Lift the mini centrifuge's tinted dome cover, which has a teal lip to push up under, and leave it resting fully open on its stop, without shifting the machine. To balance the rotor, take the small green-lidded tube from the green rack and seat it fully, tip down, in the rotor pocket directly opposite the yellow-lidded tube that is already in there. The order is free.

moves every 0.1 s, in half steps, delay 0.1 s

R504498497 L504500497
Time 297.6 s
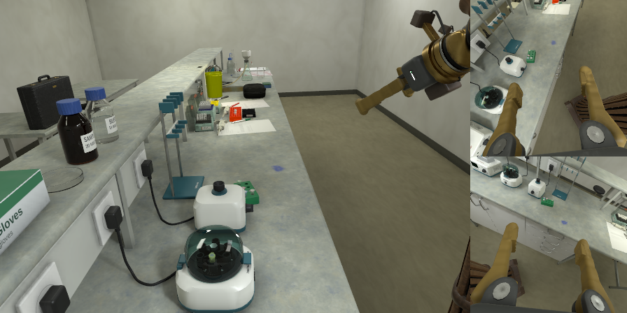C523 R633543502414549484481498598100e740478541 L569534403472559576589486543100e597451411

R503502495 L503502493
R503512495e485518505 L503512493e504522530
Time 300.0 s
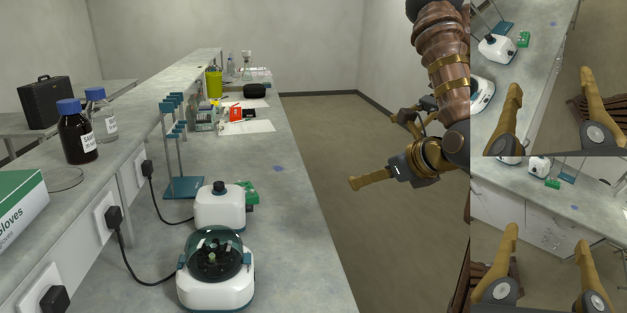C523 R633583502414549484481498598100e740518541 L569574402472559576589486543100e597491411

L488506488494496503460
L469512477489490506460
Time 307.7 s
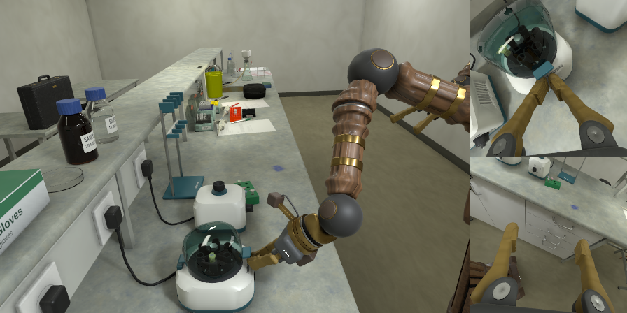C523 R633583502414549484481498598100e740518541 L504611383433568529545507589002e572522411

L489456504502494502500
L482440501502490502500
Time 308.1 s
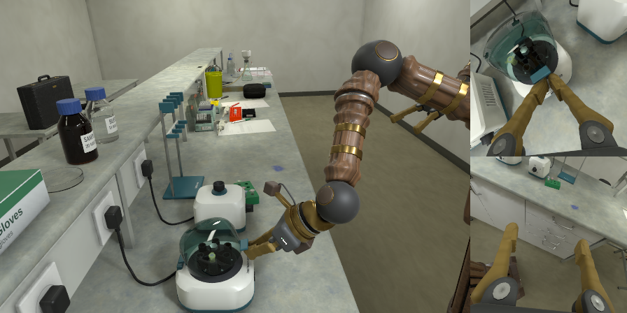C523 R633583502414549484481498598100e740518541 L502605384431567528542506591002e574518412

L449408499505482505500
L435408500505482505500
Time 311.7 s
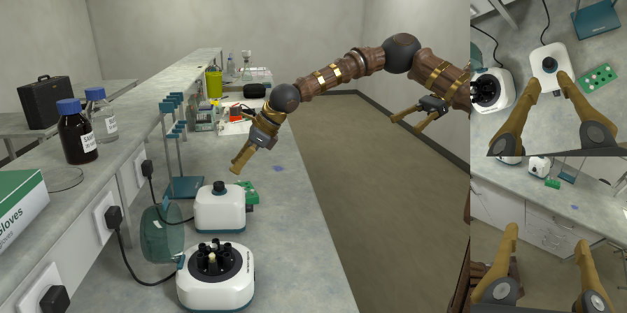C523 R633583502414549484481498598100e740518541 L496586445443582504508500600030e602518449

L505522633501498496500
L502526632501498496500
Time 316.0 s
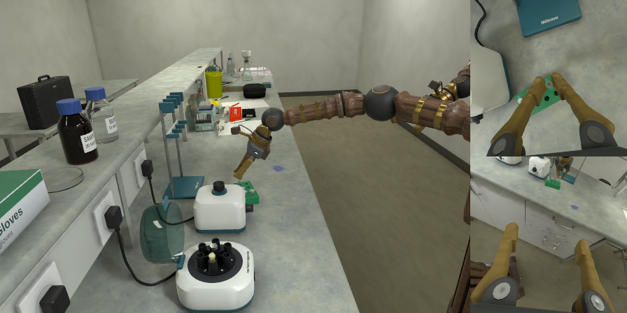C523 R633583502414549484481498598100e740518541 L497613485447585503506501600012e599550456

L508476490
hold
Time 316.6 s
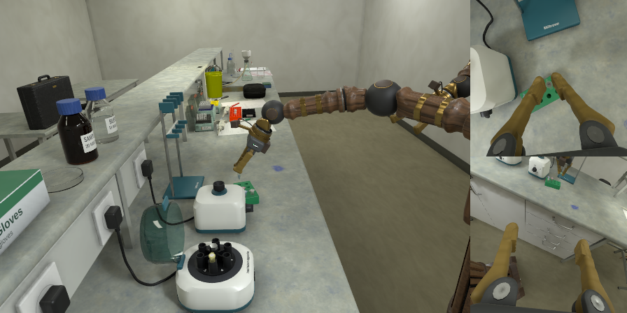C523 R633583502414549484481498598100e740518541 L497608485447585503506501600012e600547457

L507422480
L509406460
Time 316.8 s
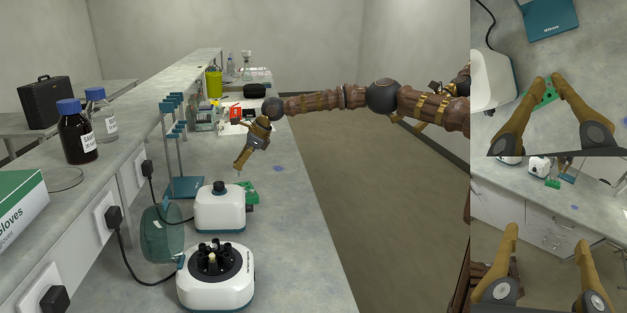C523 R633583502414549484481498598100e740518541 L497603485447585503506501600012e600544457

L511408429502498500500
L513424398
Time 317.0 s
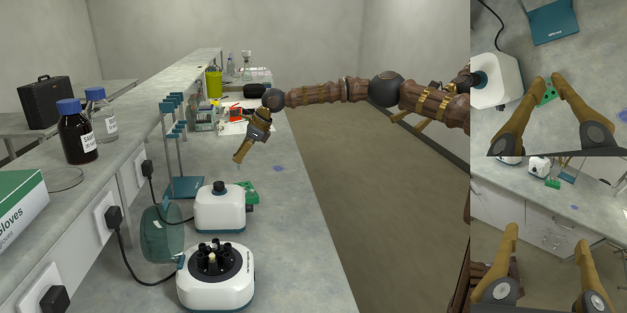C523 R633583502414549484481498598100e740518541 L497597482447585503506500600012e601542457

L515448373
L515466361e490452479
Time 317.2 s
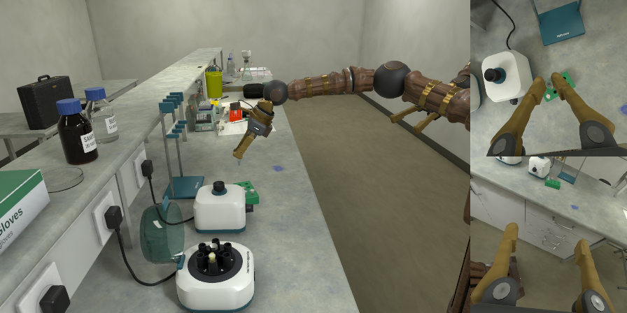C523 R633583502414549484481498598100e740518541 L498590471447585503505500600012e605532456

L512478357500498500500
L510482356
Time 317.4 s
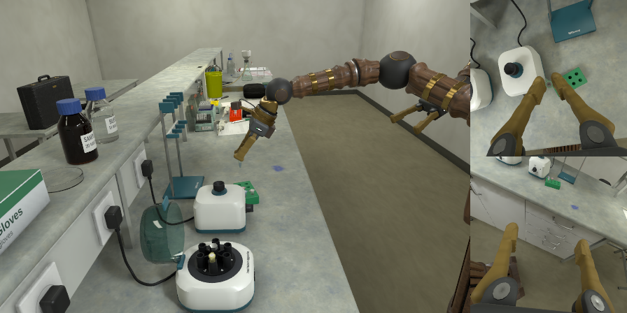C523 R633583502414549484481498598100e740518541 L499588463447585503506500600012e605530456

L505484355
L499486352500498500500
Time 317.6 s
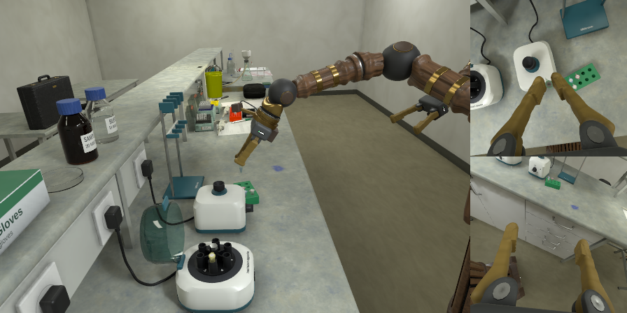C523 R633583502414549484481498598100e740518541 L499587451447585503505500600012e605524453

L491486353500498500500
L485486354
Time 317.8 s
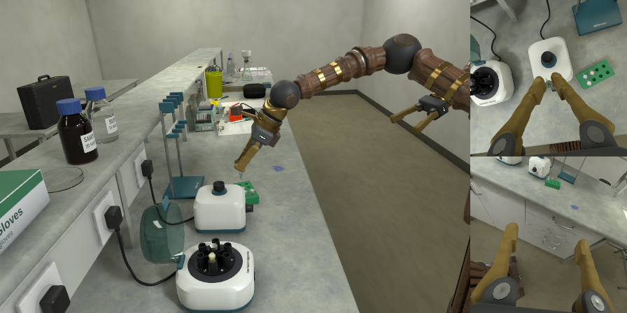C523 R633583502414549484481498598100e740518541 L498585436447585503504499600012e602517448

L477486356500498500500
L471486357
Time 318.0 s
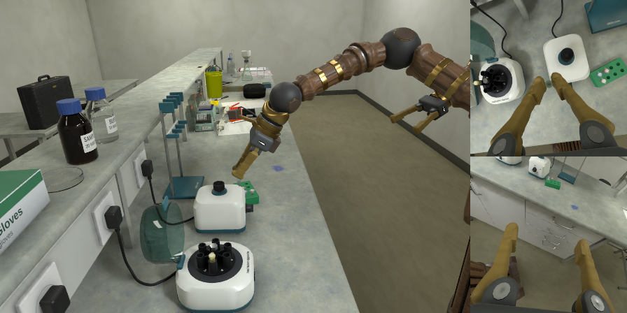C523 R633583502414549484481498598100e740518541 L496584425447585503504499600012e597514442

L465488358500496500500
L462490361
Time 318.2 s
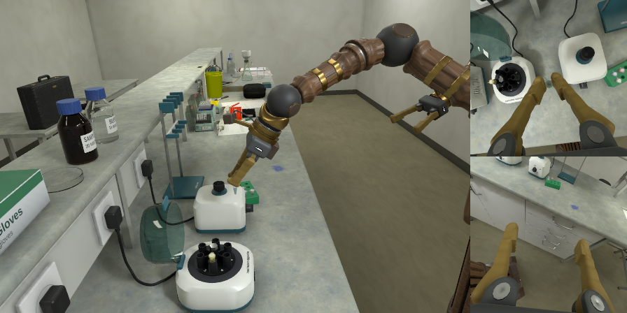C523 R633583502414549484481498598100e740518541 L493583414447585503503499600012e592512436

L462500373
L463510391
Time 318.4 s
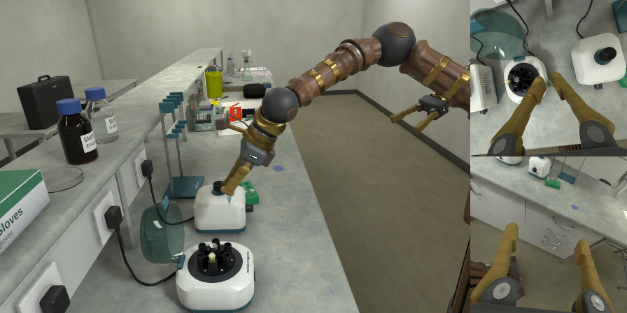C523 R633583502414549484481498598100e740518541 L490583403447585502502499600012e587512429

L468530418
L473544442
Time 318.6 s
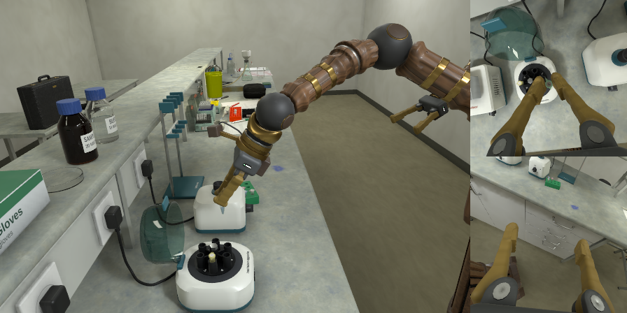C523 R633583502414549484481498598100e740518541 L487584397447585502502499600012e584512426

L480552467
L485552485
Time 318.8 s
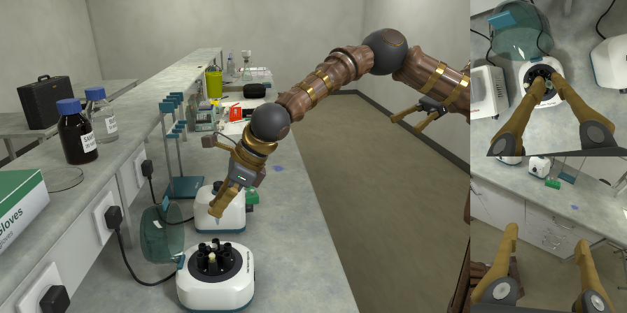C523 R633583502414549484481498598100e740518541 L484589392447585502502499600012e579516420

L493536493500498502500
L499518496
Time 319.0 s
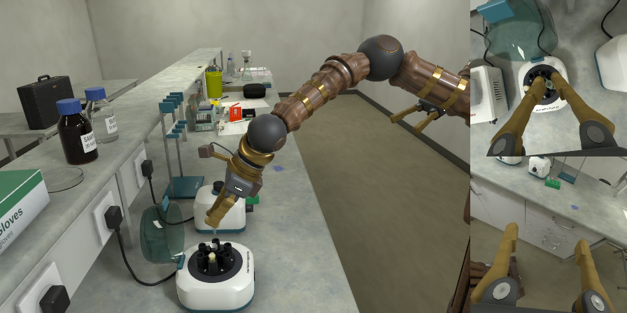C523 R633583502414549484481498598100e740518541 L483592391447585502502499600012e578517420

hold
hold
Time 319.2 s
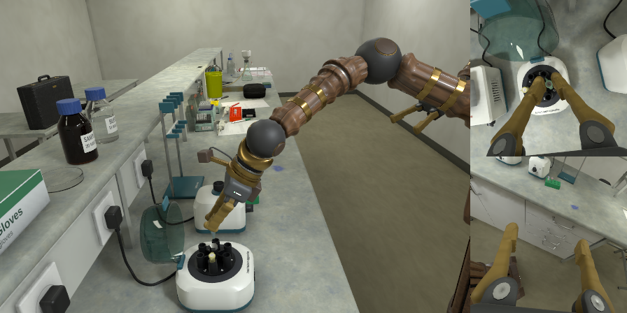C523 R633583502414549484481498598100e740518541 L483594391447585502502499600012e577518420

hold
hold
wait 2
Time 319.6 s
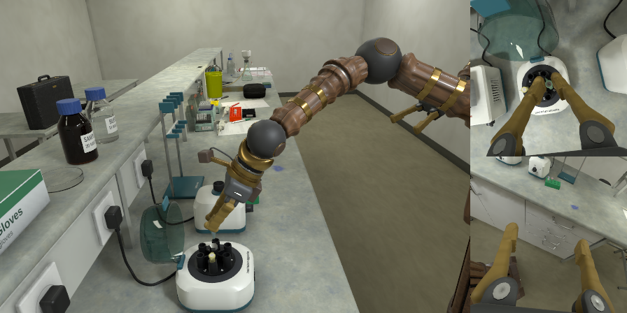C523 R633583502414549484481498598100e740518541 L483594391447585501501499600012e577518420

hold
L504498499
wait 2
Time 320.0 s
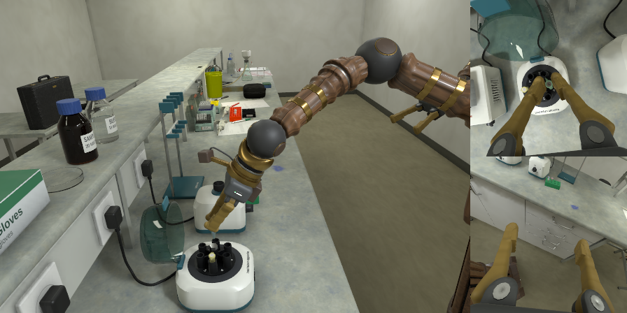C523 R633583502414549484481498598100e740518541 L483594391447585502501499600012e577518420

hold
hold
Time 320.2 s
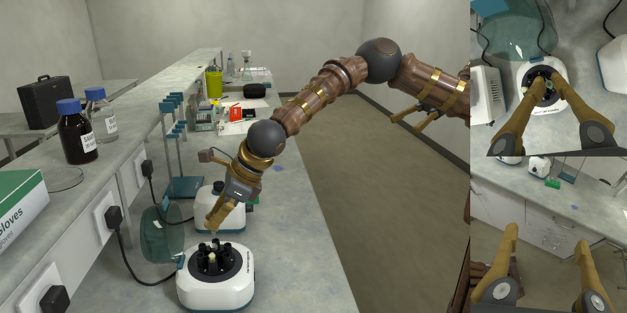C523 R633583502414549484481498598100e740518541 L483594392447585502501499600012e577518420

L506500497
L507504497498502498500
L507508497
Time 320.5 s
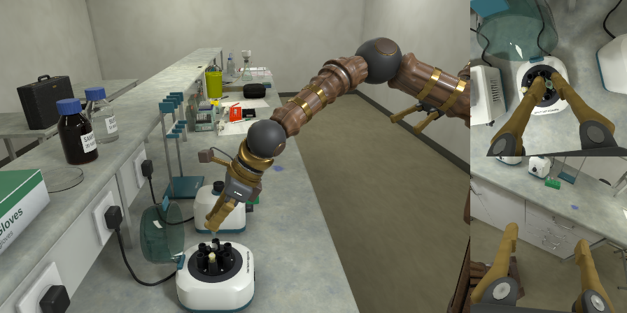C523 R633583502414549484481498598100e740518541 L483594392447585501502499600012e577518420

L507510497
L506512497
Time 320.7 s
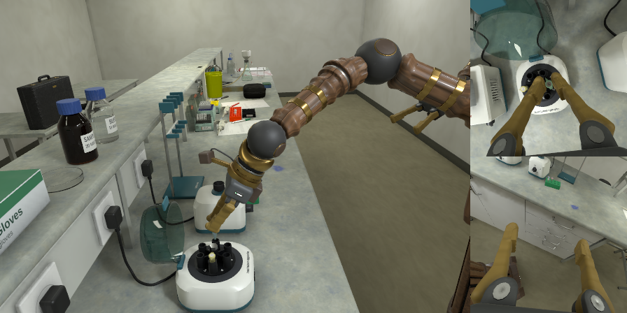C523 R633583502414549484481498598100e740518541 L484595392447585501502500600012e577519420

L505514495
L503514495
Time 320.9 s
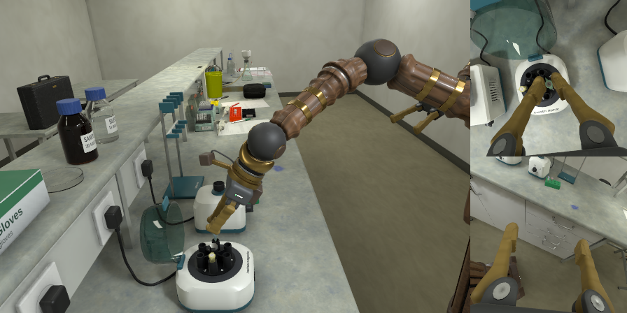C523 R633583502414549484481498598100e740518541 L484596392447585501502500600012e577519420

L503514495
L504512497
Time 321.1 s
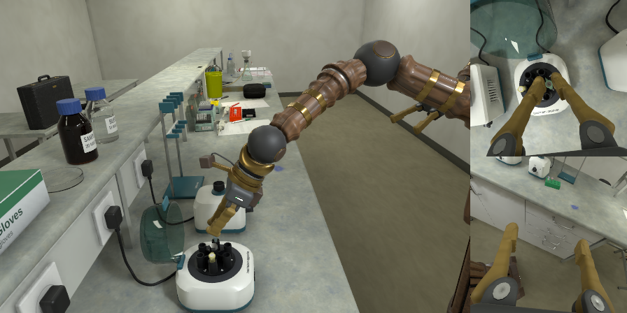C523 R633583502414549484481498598100e740518541 L484597391447585501502500600012e577519420

L504512497
L504512497
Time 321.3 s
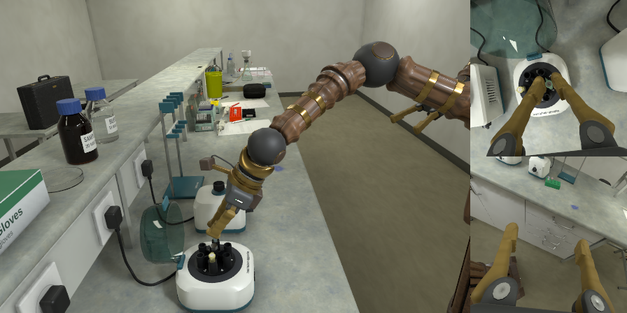C523 R633583502414549484481498598100e740518541 L484599392447585501502500600012e576520420

L504514497
L504514497
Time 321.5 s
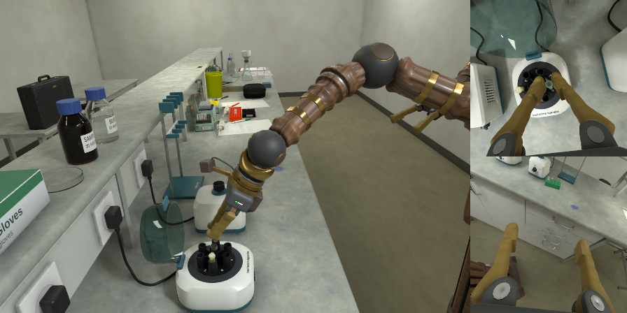C523 R633583502414549484481498598100e740518541 L484600392447585501502500600012e576521420

L505512495
L505510495
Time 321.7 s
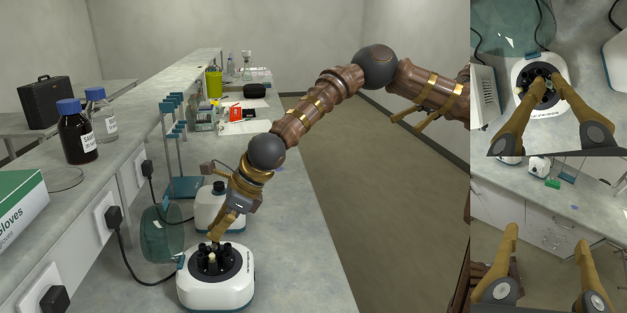C523 R633583502414549484481498598100e740518541 L484601392447585501502500600012e576521420

hold
hold
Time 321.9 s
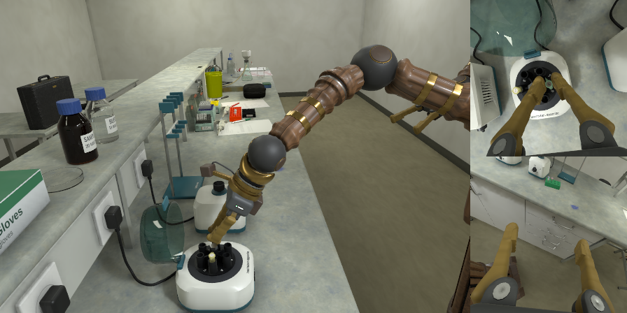C523 R633583502414549484481498598100e740518541 L484602391447585501502500600012e575522420

hold
hold
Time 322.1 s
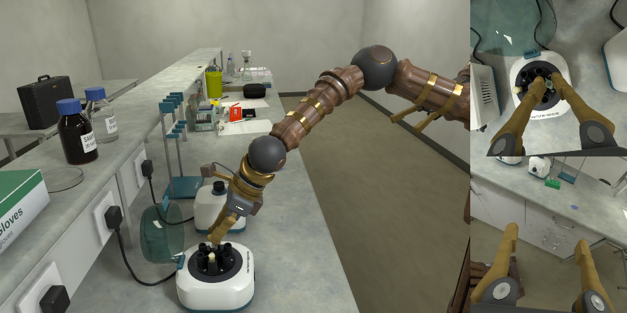C523 R633583502414549484481498598100e740518541 L484602391447585501502500600012e575522420

L504500497500500500504
hold
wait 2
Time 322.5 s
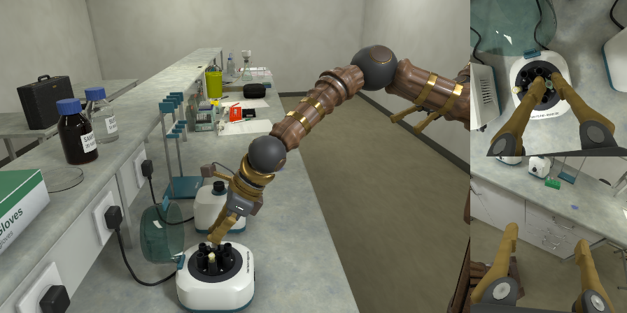C523 R633583502414549484481498598100e740518541 L484602392447585501502500600012e575522420

hold
hold
hold
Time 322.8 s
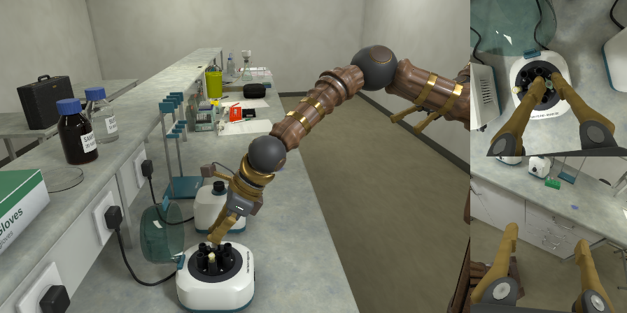C523 R633583502414549484481498598100e740518541 L484602392447585501502500600013e575522420

hold
L503490495
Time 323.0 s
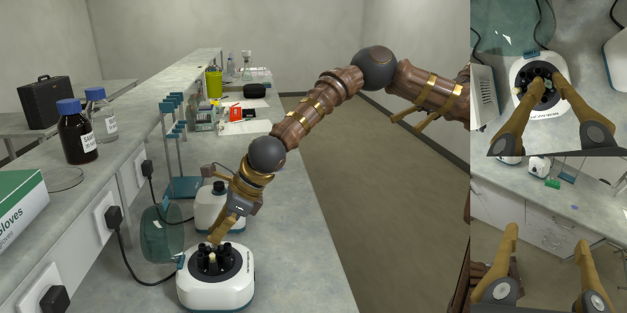C523 R633583502414549484481498598100e740518541 L484602392448585501502500600016e575522420

L503478495
L503460495e501506508
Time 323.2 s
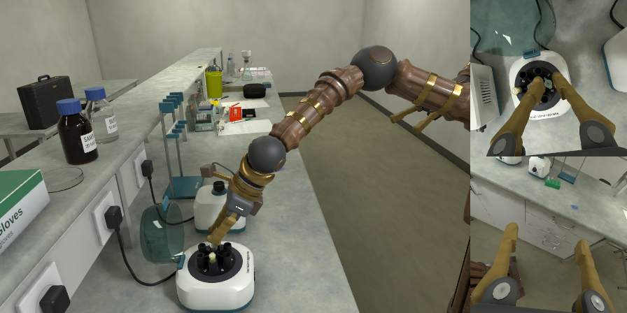C523 R633583502414549484481498598100e740518541 L484602392448585501502500600015e576522420

L503446495
L514434497
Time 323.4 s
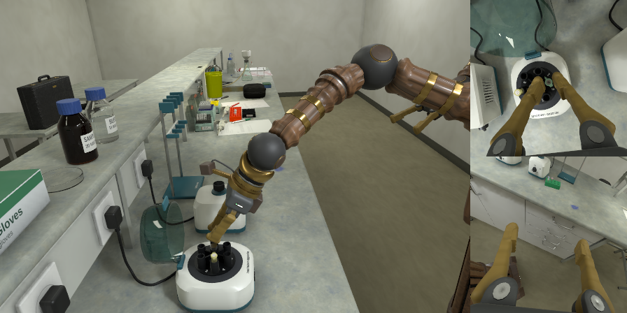C523 R633583502414549484481498598100e740518541 L484599391448585501502500600016e577519420

L534426496
L560424497500500502540
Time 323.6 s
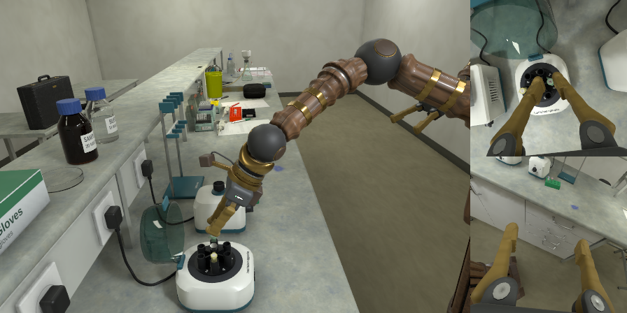C523 R633583502414549484481498598100e740518541 L484595391447585501502500600016e577518420

L587432496500500500540
L599444494500500500540
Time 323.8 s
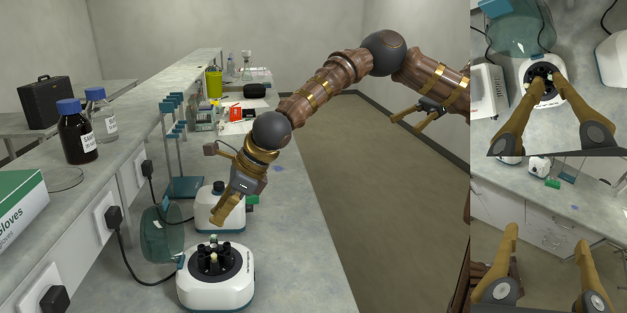C523 R633583502414549484481498598100e740518541 L489587391447585501502500600023e584510422

L597456494500500500540
L582466495500500500530
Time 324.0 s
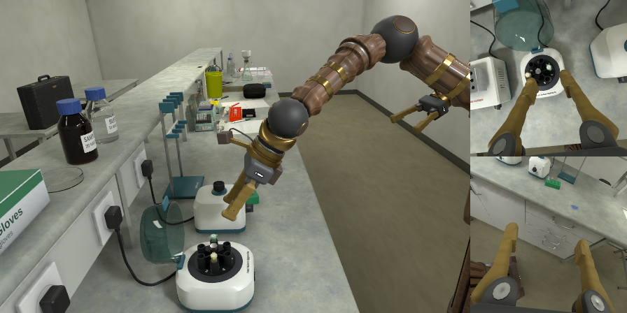C523 R633583502414549484481498598100e740518541 L495584391447585501502500600050e587507423

L564474494
L546482494
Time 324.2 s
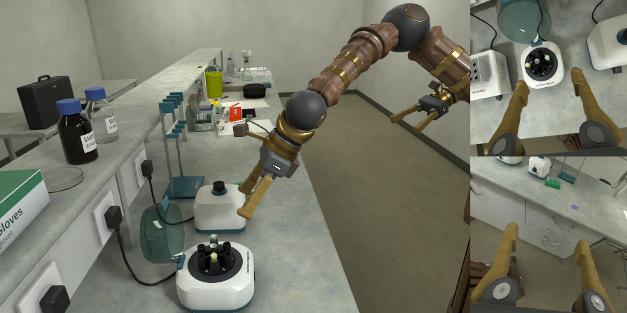C523 R633583502414549484481498598100e740518541 L502581391447584501502500600080e592502425

hold
hold
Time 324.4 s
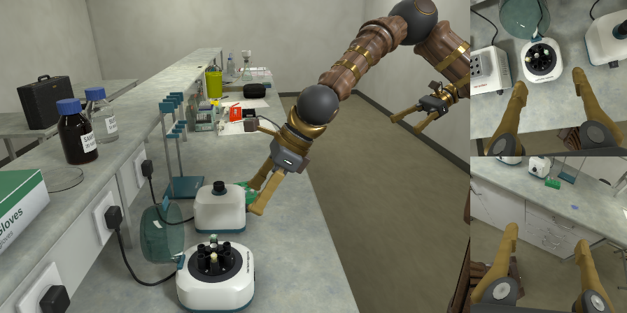C523 R633583502414549484481498598100e740518541 L507579391447585501502500600080e596499426

hold
L504500497
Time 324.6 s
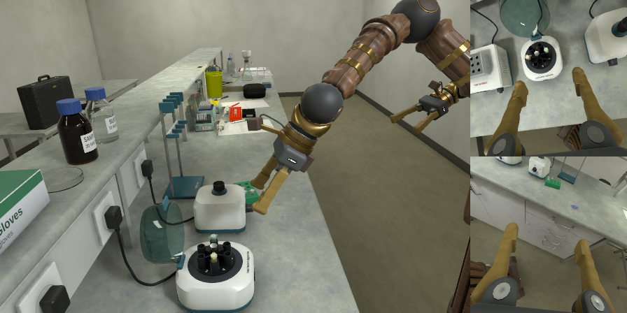C523 R633583502414549484481498598100e740518541 L508578391447585501502500600080e596499426

hold
hold
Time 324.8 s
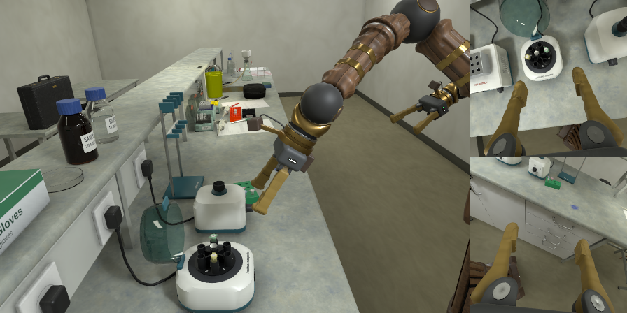C523 R633583502414549484481498598100e740518541 L508579391447585501502500600080e596499426

hold
hold
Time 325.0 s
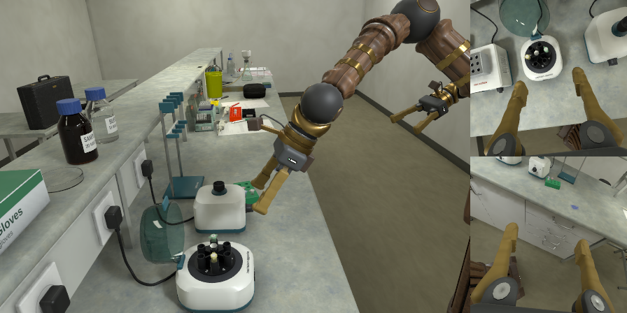C523 R633583502414549484481498598100e740518541 L508579391447585501502500600080e596499426

hold
hold
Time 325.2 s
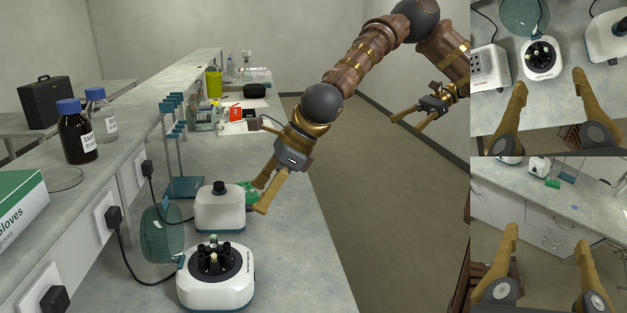C523 R633583502414549484481498598100e740518541 L508579391447585501502500600080e596499426

hold
hold
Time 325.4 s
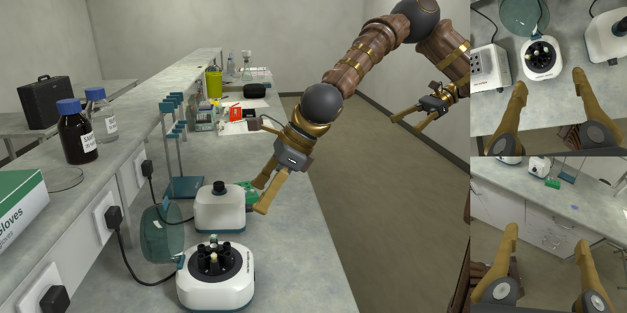C523 R633583502414549484481498598100e740518541 L508579391447585501502500600080e596499426

done
